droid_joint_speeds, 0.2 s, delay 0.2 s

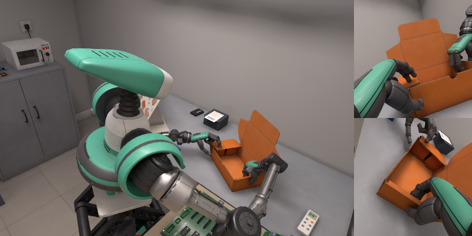R joints 59 44 -54 84 90 -72 -53, 530 -161 47, 2 -5 -100, 16 99 -5, 10, tips 15 36 123, 23 60 124, 6 60 123, -10 44 55, -22 41 51. L joints -4 24 -18 119 38 -16 4, 485 61 77, 52 -59 -62, -72 8 -69, 49, tips 15 -13 125, 24 -80 126, 5 -74 123, -10 -40 66, -21 -39 60. Torso joints 259. Base. Camera -130 -663 843, 39 75 -54, 90 -44 5

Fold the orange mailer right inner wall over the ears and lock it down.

[0.01, 0.02, 0.03, -0.11, 0.10, -0.13, -0.28, 1.00, 0.000, 0.000, 0.000, 0.000, 0.000, 0.000, 0.000, 0.000, 0.000, 0.000, 0.000, 0.000, 0.000, 0.000, 0.000, -0.03, -0.29, -0.01, 0.25, -0.48, -0.64, 0.10, 0.66, 0.000, 0.000, 0.000, 0.000, 0.000, 0.000, 0.002, -0.016, 0.013, 0.000, 0.000, 0.000, 0.000, 0.000, 0.000, 0.000, 0.000, 0.000, 0.00]
